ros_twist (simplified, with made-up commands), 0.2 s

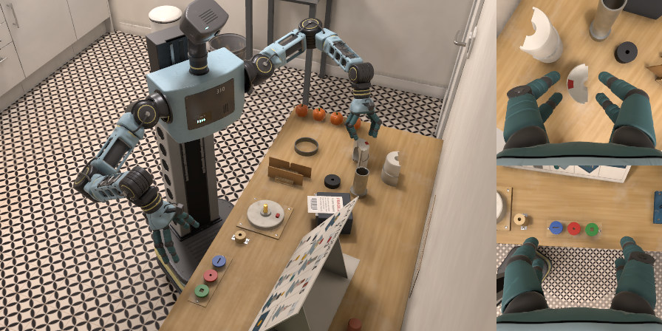R 512 -357 167, 41 28 -87, 57 -82 0, 112, tips 19 -66 131, 19 66 131, -19 66 131, -19 -66 131. L 439 434 133, 41 -19 -89, -41 -91 0, 53, tips 19 35 131, 19 -35 131, -19 -35 131, -19 35 131. Base. Camera 1392 -738 1291, -61 43 -67, 58 81 -1

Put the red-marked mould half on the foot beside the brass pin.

right_twist: {linear: {x: 0.000, y: 0.000, z: 0.000}, angular: {x: 0.00, y: 0.00, z: 0.00}}
right_gripper: {position: 0.112}
right_thumb: {thumb_x: 0.000, thumb_y: 0.000, thumb_z: 0.000}
right_index: {index_x: 0.000, index_y: 0.000, index_z: 0.000}
right_middle: {middle_x: 0.000, middle_y: 0.000, middle_z: 0.000}
right_ring: {ring_x: 0.000, ring_y: 0.000, ring_z: 0.000}
left_twist: {linear: {x: 0.000, y: 0.004, z: -0.068}, angular: {x: 0.00, y: 0.00, z: 0.00}}
left_gripper: {position: 0.053}
left_thumb: {thumb_x: 0.000, thumb_y: 0.000, thumb_z: 0.000}
left_index: {index_x: 0.000, index_y: 0.000, index_z: 0.000}
left_middle: {middle_x: 0.000, middle_y: 0.000, middle_z: 0.000}
left_ring: {ring_x: 0.000, ring_y: 0.000, ring_z: 0.000}
cmd_vel: {linear: {x: 0.000, y: 0.000}, angular: {z: 0.00}}
